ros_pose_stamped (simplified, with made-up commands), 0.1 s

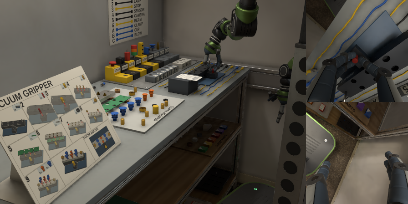R 147 -236 720, 44 -24 -87, 64 -60 49, 126, tips 0 -75 146, 12 74 147, -12 74 147. L 451 -62 923, -3 -7 -100, 59 81 -7, 4, tips 0 10 146, 12 -11 146, -12 -12 147. Base. Camera -642 1526 1440, 65 -67 -35, -71 -70 1
right_pose: {position: {x: 0.1468, y: -0.2363, z: 0.7202}, orientation: {x: 0.880, y: 0.399, z: 0.155, w: 0.207}}
right_gripper: {position: 0.1261}
right_thumb: {thumb_x: 0.0000, thumb_y: -0.0749, thumb_z: 0.1456}
right_index: {index_x: 0.0115, index_y: 0.0737, index_z: 0.1467}
right_middle: {middle_x: -0.0115, middle_y: 0.0737, middle_z: 0.1467}
left_pose: {position: {x: 0.4508, y: -0.0624, z: 0.9233}, orientation: {x: -0.310, y: -0.950, z: 0.036, w: 0.003}}
left_gripper: {position: 0.0039}
left_thumb: {thumb_x: 0.0000, thumb_y: 0.0099, thumb_z: 0.1456}
left_index: {index_x: 0.0115, index_y: -0.0106, index_z: 0.1464}
left_middle: {middle_x: -0.0115, middle_y: -0.0117, middle_z: 0.1465}
base: {forward: 0.0000, left: 0.0000, turn_left: 0.000}

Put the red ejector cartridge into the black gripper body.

right_pose: {position: {x: 0.1469, y: -0.2363, z: 0.7202}, orientation: {x: 0.880, y: 0.399, z: 0.155, w: 0.208}}
right_thumb: {thumb_x: 0.0000, thumb_y: -0.0748, thumb_z: 0.1456}
right_index: {index_x: 0.0115, index_y: 0.0736, index_z: 0.1468}
right_middle: {middle_x: -0.0115, middle_y: 0.0736, middle_z: 0.1468}
left_gripper: {position: 0.0087}
left_thumb: {thumb_x: 0.0000, thumb_y: 0.0129, thumb_z: 0.1456}
left_index: {index_x: 0.0115, index_y: -0.0146, index_z: 0.1464}
left_middle: {middle_x: -0.0115, middle_y: -0.0147, middle_z: 0.1465}
base: {forward: 0.0001, left: 0.0001, turn_left: 0.000}
